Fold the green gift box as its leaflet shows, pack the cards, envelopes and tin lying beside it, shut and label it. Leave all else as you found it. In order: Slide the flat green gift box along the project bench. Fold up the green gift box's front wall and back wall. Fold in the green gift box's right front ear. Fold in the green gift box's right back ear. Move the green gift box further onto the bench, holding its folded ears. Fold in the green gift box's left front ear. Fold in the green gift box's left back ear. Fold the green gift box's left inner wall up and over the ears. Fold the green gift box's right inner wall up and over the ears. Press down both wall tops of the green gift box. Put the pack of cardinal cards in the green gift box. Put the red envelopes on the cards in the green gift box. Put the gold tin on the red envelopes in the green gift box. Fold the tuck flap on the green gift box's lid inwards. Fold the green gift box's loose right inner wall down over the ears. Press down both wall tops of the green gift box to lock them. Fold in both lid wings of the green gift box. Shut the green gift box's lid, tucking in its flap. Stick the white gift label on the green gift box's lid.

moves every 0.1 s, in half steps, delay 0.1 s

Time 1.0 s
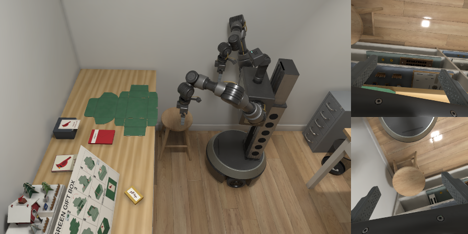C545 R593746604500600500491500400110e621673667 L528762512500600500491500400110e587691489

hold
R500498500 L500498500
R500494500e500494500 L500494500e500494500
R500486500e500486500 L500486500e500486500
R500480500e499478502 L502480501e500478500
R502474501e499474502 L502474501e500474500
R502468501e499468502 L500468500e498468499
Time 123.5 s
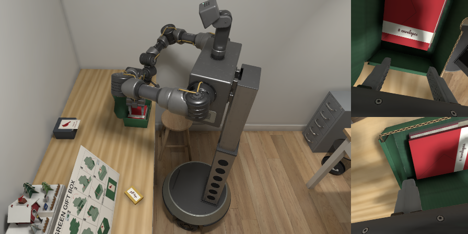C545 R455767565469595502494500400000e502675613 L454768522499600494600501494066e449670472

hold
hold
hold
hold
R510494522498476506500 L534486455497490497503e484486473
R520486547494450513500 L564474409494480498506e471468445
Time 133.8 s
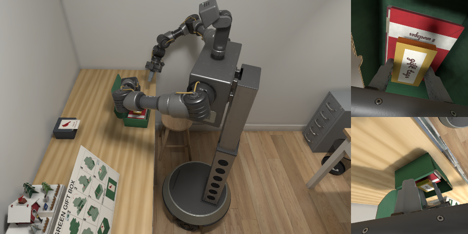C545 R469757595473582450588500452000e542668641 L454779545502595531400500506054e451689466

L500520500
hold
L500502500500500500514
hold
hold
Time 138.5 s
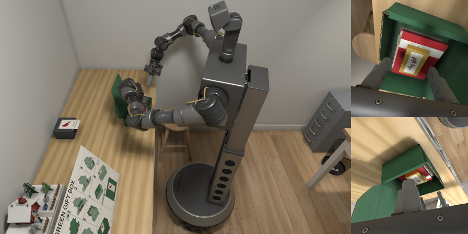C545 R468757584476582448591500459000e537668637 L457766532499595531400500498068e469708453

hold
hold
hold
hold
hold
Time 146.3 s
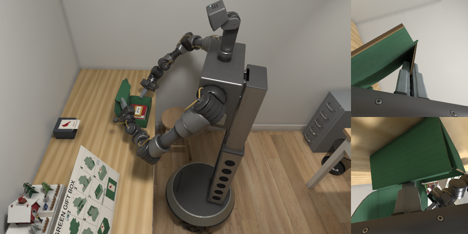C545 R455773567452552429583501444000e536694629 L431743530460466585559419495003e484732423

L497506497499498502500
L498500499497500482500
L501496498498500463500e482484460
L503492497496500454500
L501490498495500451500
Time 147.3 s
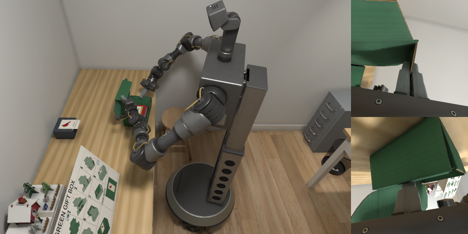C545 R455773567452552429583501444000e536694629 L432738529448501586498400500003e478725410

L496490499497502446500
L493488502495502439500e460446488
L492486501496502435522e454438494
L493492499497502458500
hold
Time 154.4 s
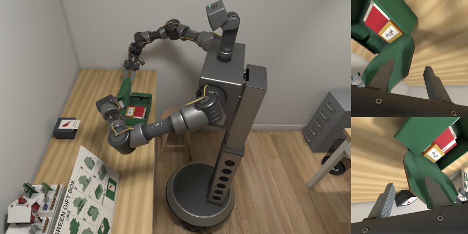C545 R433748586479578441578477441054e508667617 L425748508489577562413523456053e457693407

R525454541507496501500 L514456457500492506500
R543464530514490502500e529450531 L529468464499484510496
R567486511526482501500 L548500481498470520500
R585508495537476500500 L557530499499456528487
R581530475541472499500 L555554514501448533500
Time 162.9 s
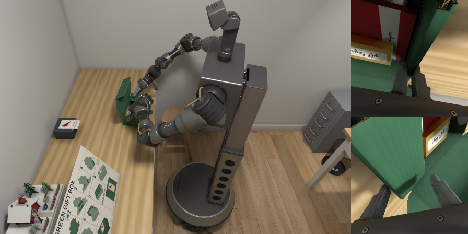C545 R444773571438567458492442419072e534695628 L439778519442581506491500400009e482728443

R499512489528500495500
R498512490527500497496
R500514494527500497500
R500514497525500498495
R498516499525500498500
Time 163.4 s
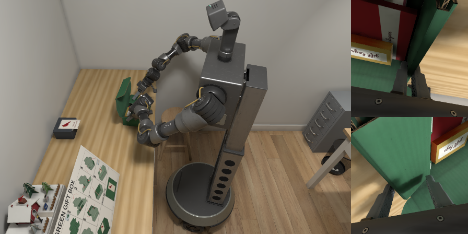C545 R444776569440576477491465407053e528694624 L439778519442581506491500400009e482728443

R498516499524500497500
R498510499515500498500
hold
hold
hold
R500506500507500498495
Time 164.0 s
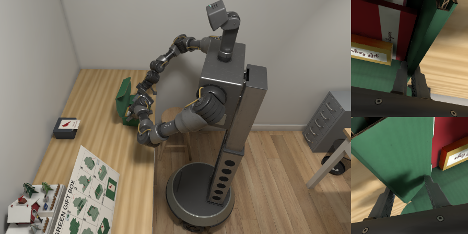C545 R444778569441579486491476403053e524695622 L439778519442581506491500400009e482728443

R500510503515500498490e481496488
R499512502515500498490e479496487
R499510502514500499493
R499512502511500499496
R500514503507500498489
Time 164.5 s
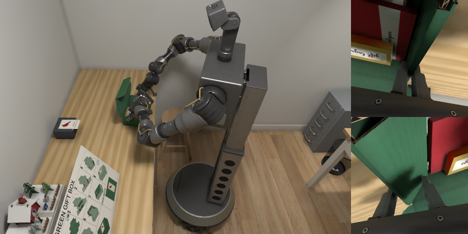C545 R444780570442581494491487401043e521694619 L439778519442581506491500400009e482728443

R499516504
R500518503500500500490
R500514506506500500500
R502514501513498498500
R500510506521500497500
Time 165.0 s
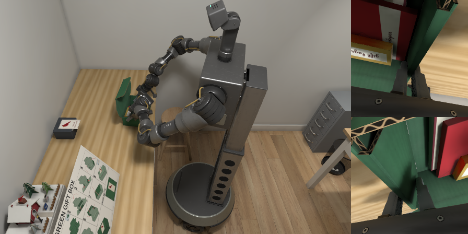C545 R444783572442581500491494401023e519696617 L439778518442581505491500400009e482728443

R499504507525500496490
R499498510518500497493
R498496506507500498493
R498494506500502500500
R499492504494502500500
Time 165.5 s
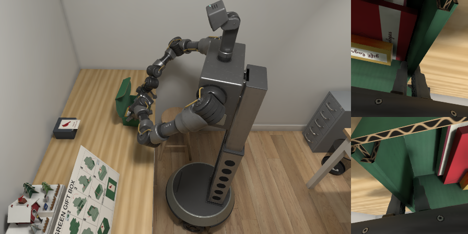C545 R444783573444582511491507401016e516696615 L439778518442581505491500400009e482728443

R500494503494500500500e505490510
R500494503494500500500e503490508
R499496502494500500500
R500498500494500500495
R500502500497500500495
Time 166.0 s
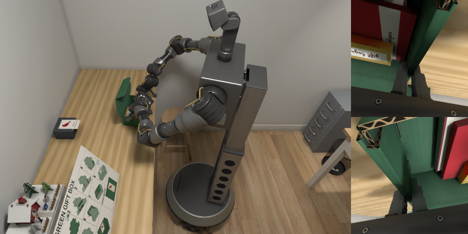C545 R444782573443582506491501400009e518695617 L439778518442581505491500400009e482728443

R500506500
R500506500
hold
hold
L502502501500502497513
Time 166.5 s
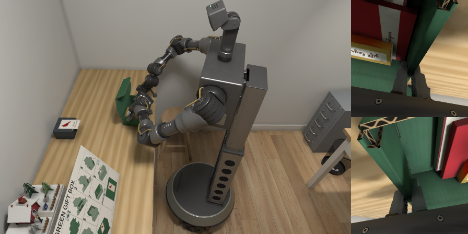C545 R444782573443582505491500400008e518695617 L439778518442581505491500400009e482728443

L503500500500502500530
L515498498
L528496495500502500540
L532496494500500500533
L531498492500500500525
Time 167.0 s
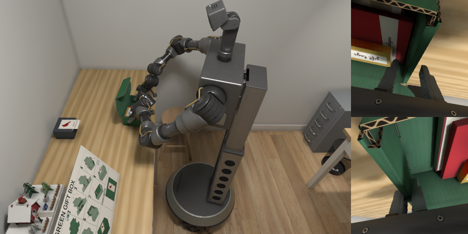C545 R444782573443582505491500400008e518695617 L444777518442581506491500400052e485731441

L525510493
L521522494498500499504
R500506500 L515524495
L511522496
L505522497
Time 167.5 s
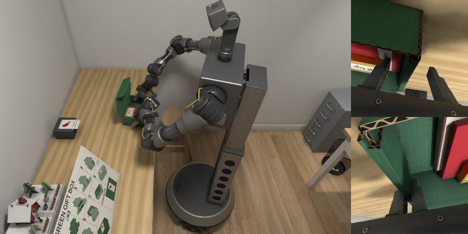C545 R444782573443582505491500400008e518695617 L449782516443582505491500400066e486733439

L500518500
L499512504
L501510508
L501510517
L501510523
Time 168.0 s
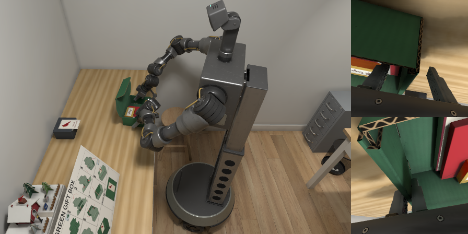C545 R444782573443582505491500400008e518695617 L449783517442581506491501400066e485731440

L502510525
L501508523
L501496514
R500506500 L497482503498500499480
L491472489
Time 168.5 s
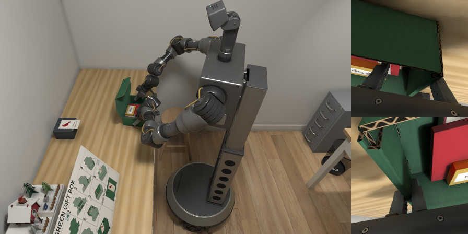C545 R444782573443582505491500400008e518695617 L450781522442582506491500400066e486731444

L484474478500500500464
L473490482
L463504494500500500470
L457510500e471474506
L460510500
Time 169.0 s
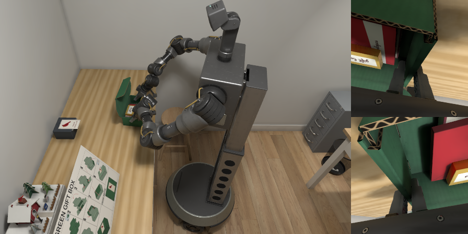C545 R444782573442582505491500400008e518695617 L442779518442582506491501400014e483729442

L474506499
L490502499
hold
hold
hold
R500512500500500497508 L500512500
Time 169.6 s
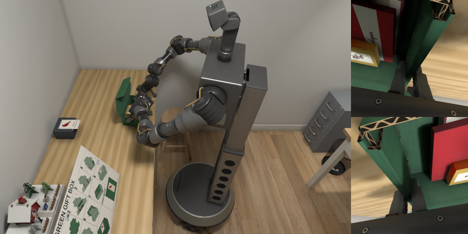C545 R444782573442582505491500400008e518695617 L439780518443582506491501400014e481727442

R500518500 L500524500
R500526500 L500530500
R500530500 L497528500
R500524500498500499508 L497518500
R500518500500500500500
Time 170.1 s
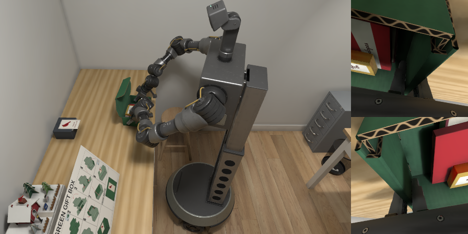C545 R444784573443582505491500400010e518696617 L439785518442582506491501400014e480726442

hold
R502510501500500500510
R502510501500500500503
R499502502500502500497 L498502499
R500500503 L500502497
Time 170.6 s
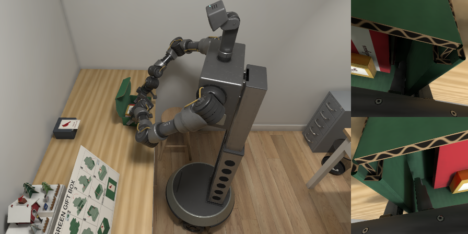C545 R444786574443582505491500400020e518697616 L439786518443582506491501400014e480726442

R502506504500500500500 L500506494
R502512504500500500497 L501514496
R500518503 L500518497
R499520502 L498522499
R499524504 L498524499
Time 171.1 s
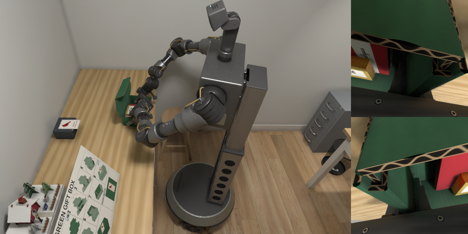C545 R444787574443582505491500400014e519698616 L439787518443582506491501400014e480726442

R499526504e498508493 L498528499
R499530504e498508493 L498532499
R499534504 L497534497
R499536504 L497538497
R499540504 L496540499
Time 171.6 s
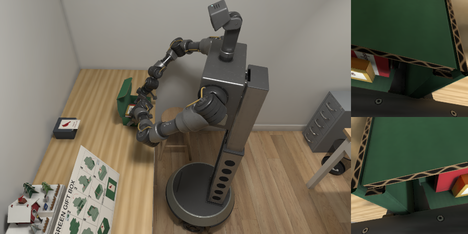C545 R444788573444583505491500400014e517698615 L439788518445583507491502400014e480726443

R498542506 L496542499
L494540498
R496540505
hold
hold
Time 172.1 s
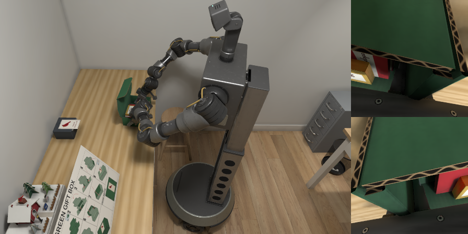C545 R445789573446584505491500400014e517698614 L440789518447584507491502400014e481726443

R495534503502500507512 L494534500497500513512
R495532503 L493530502
R495530503
R495528503 L494528500498500511500
R494520500 L494520500
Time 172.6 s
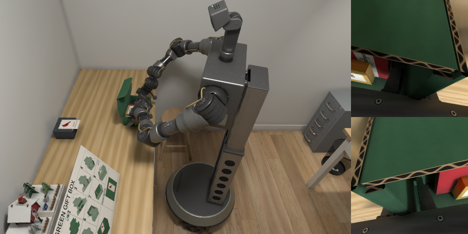C545 R445789573446584505491500400026e517698614 L440788518446584507491502400026e481727444

R494510500 L496510502
R494498500 L495500503
R494488500 L495490503
R496482499 L495482503
R498478499500500506500 L496476502
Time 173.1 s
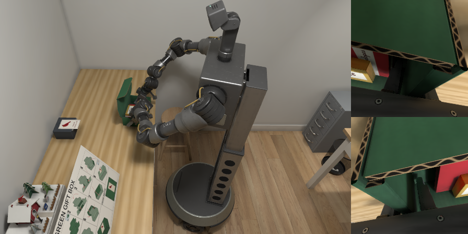C545 R444787574445583505491500400026e518698615 L439787518445583506491501400026e481727443

R501476498 L500476500
R501478498e496484505 L503480500
R498488499 L500488500
R498498499
L500502500
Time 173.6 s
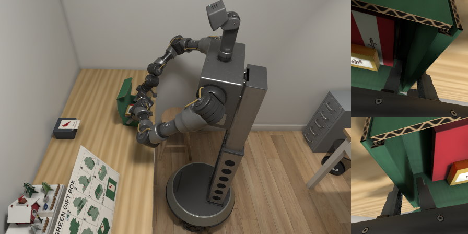C545 R444782573443582505491500400026e518695617 L439782518443582506491501400026e481727442

hold
hold
hold
hold
R501502498
hold
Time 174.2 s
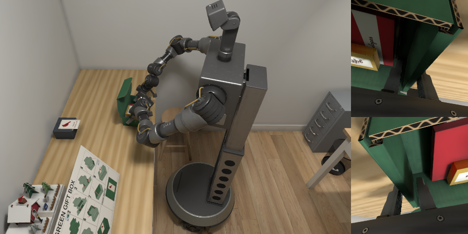C545 R444782573443582505491500400026e518695617 L439782519442582506491500400026e481727442

hold
hold
R521470497500500500503 L523470499500500500503
R541440496500500500504 L542438497500500500504
R552424495 L552424495
R551424500500496500500e519458533 L549426490500504503500
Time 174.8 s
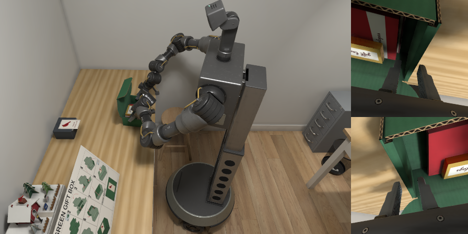C545 R451772572443582505491500400030e521690622 L446772518443582506491501400030e489734443

R531430519497472500500e549446554 L525432474501526511500e538532475
R512438540492446501500e582442570 L497438460501550523500e497512425
R503438551490432502500 L487440454503562530500e457484388
R502436552489430504504 L488438453505564528503e416444365
R489436549489430504500 L484442454503566518500e401410355
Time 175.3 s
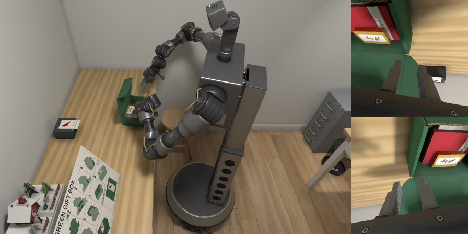C545 R456754582447581474536494407030e539676636 L448754509436569534451497413030e485733422

R473438546489430504508 L475446456503566508507e420400358
R459442544490430502500 L461448463502566494500e439404388
R452446540490432502500 L450450469500568484503
R449460525490440502500 L446456477500566479500
R451480507492450501500 L448466486500562479500
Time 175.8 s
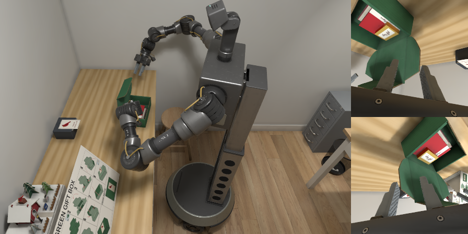C545 R445740593472575440584488447038e526665631 L437741500472570565410503457040e468709396

R454496492492458501500 L451484505500554482500
R458504484494464500503 L456500520500546484500
R472506489499478502500 L474506517499526492500
L491500508500510497500
L504498501
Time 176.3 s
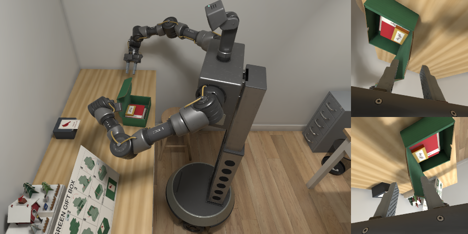C545 R436740591489572432595487471041e505664614 L428740502502572570402514489040e461699404

hold
hold
L496502499500498500500
hold
hold
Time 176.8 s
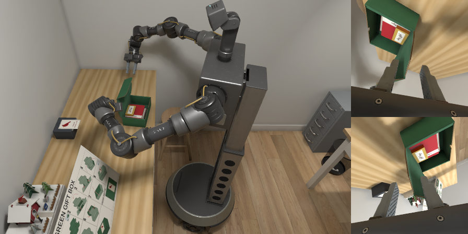C545 R437740591488572432595487470041e505664614 L428739502502572570402513489040e461699404

hold
hold
hold
hold
R500500500
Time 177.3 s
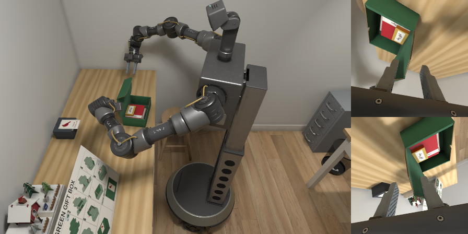C545 R437739591488572432595487470041e505664614 L428739502502572570402513488040e460699404

hold
hold
R499514486500504500495 L501514514500500500494
R498530469500506500500 L500532530
R494544458500504500495 L501544541502502501495
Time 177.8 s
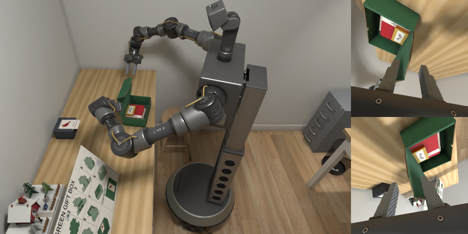C545 R437743588487572432594487468036e506666615 L428743505502572570402513489034e461700407

R490544460502502501495 L500544543500500503495
R494536465 L501536533499500502495
R497520479500500500495 L501522520500500500495
R499508489499500502495 L502510510500500500495
L502502501500500500495
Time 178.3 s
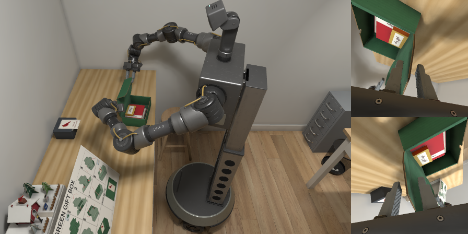C545 R435750580486572432594488467026e505672613 L428751513502572570401513489021e461704414

R501500498500500500495 L500498500500500500496
R500500500 L500498500500500500494
R500500500500500500495
hold
R500500500500500500497
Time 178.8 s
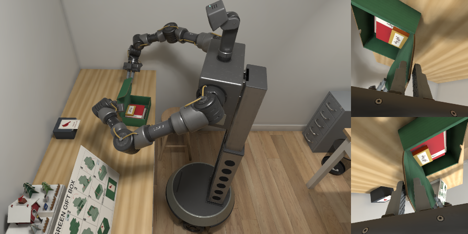C545 R435750580486572432594488467016e505672613 L428750513502572570401513489013e461704414

R500500500500500500495 L502500501500500500496
R500500500500500500496
R500500500500500500497 L500500500500500500497
R501500498500500500497
hold
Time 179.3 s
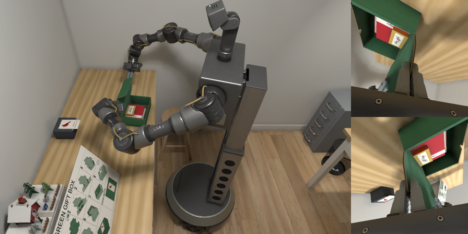C545 R435751580486572432594488467003e505672613 L428750513502572570401513489003e461704414

R500500500500500500497
L500500500500498500497
hold
R500500500500500500504
L500500500500500500504
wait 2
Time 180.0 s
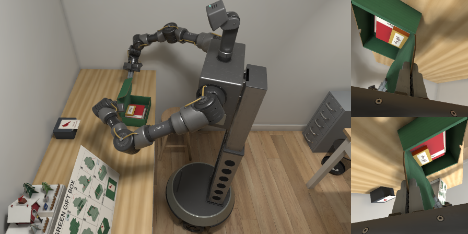C545 R435751580486572432594487467002e505672613 L428750513501572570402513489002e461704414

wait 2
R496500499503512500500 L494498500499488502500
R489500498504526501500 L489498504496472502500
R483500495506546502500 L484498510495452503500
R476500494509566505500e572526558 L480498514495434506500
R470500489509580508500 L473500522494420510500
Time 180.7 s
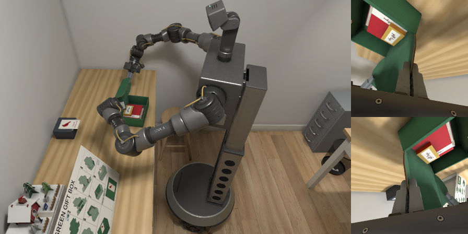C545 R432750579465575444578491438002e516676623 L425750514477574563411510456002e464709414

R465500485506586511500 L468500525494412510500
R461502481504586514500 L465502528497412513500
R460504478502582515500e489540479 L466504529500416516500e514516593
R466506478501572520500e478542467 L472506526503426518500e504494583
R473508479499562523500e479552463 L477510523504436522500
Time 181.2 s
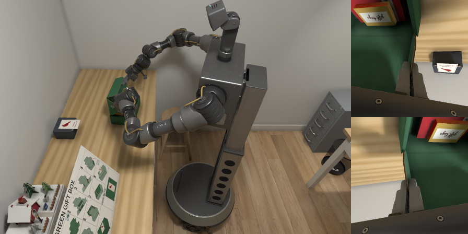C545 R422751575429570492512501401002e519687622 L417751521431569523469500405002e468714435

R486510482496544526500e493550472 L491512516506454524500
R499514486497528524500 L504514511506472524500
R515518489500514524500 L514518505506486524500
R522522490500502521500 L521522500504496522500
R525526493501498517500 L521526497502500515500
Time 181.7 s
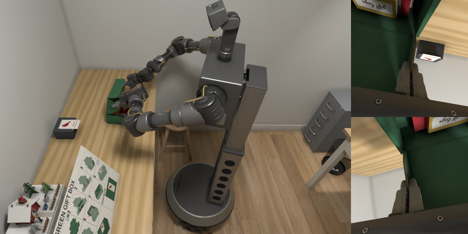C545 R423754573414550512486499401002e521697618 L418753523413549506493501400002e464705445

R522528493502496513500 L521530497502500510500
R519532493502496507500 L518532497501502508500
R515528495503494505504e502514494 L514528496498504509504
R511524499507490504500e503504500 L510524495496510505500
R506516502508488499500 L504518493494512500500
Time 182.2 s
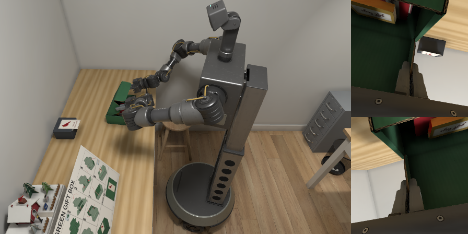C545 R428758573408539509490500401003e523702617 L423758522408538509490500400003e463701449

R502512501505490497500 L501514493494508498500
hold
hold
L497508497
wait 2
R498506499501500496524
hold
